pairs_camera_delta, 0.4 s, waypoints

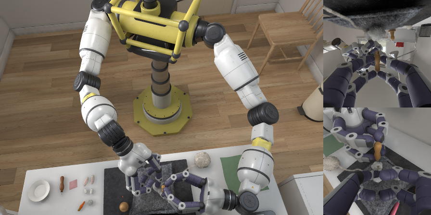R -24 356 1074, 54 75 39, -65 66 -37, 0, tips 0 0 235, 29 18 173, -29 18 173, -29 -18 173. L 27 350 995, -98 -17 4, -17 84 -52, 16, tips 30 22 234, 29 -20 234, -29 -14 232, -29 14 232. Camera 1218, -3 -52 -85

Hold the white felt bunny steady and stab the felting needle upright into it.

R: position x=+0 y=+1 z=+0 thumb thumb_x=+0 thumb_y=-1 thumb_z=+0 index index_x=+0 index_y=+1 index_z=+1 middle middle_x=+0 middle_y=+0 middle_z=+0 ring ring_x=+0 ring_y=+0 ring_z=+0 | L: position x=+0 y=+8 z=+12 grip=-15 thumb thumb_x=+0 thumb_y=-4 thumb_z=-1 index index_x=+0 index_y=+5 index_z=-1 middle middle_x=+0 middle_y=-1 middle_z=-1 ring ring_x=+0 ring_y=+1 ring_z=-1
